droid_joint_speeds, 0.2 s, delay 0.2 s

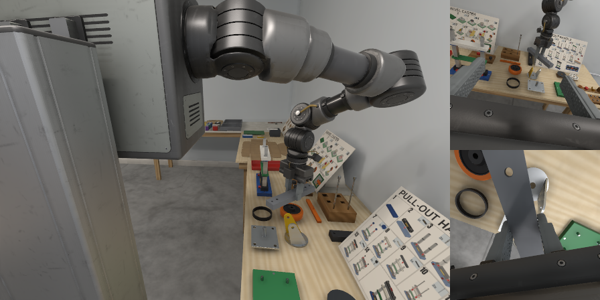R joints 66 70 -100 115 -63 -21 2, 344 -444 955, 0 0 -100, -78 -63 0, 36. L joints 82 47 -119 111 13 25 -113, 469 72 1182, 0 -99 -16, -100 0 0, 110. Torso joints 931. Base. Camera -325 -287 1353, 94 13 -33, 13 -99 -2

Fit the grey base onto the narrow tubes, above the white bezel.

[0.38, -0.39, 0.05, -0.33, -0.32, 0.32, -0.64, 1.00, -0.01, 0.00, 0.00, 0.00, 0.00, 0.00, -0.01, 0.00, 0.005, 0.000, 0.000, 0.00]
